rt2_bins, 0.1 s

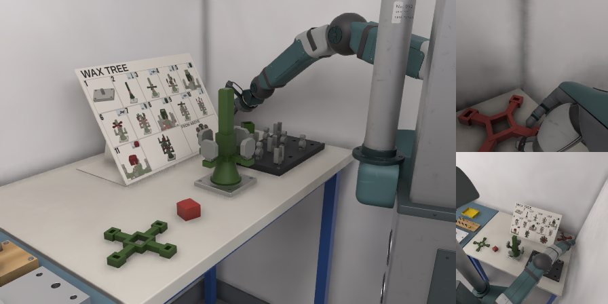R 501 688 815, -17 59 -79, 96 27 0, 10, tips 15 29 124, 15 64 126, 6 44 74. Base. Camera -824 184 1220, 89 32 -34, 34 -94 1

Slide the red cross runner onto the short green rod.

0 128 128 128 121 126 133 230 128 128 128 128 128 128 128 128 128 128 128 128
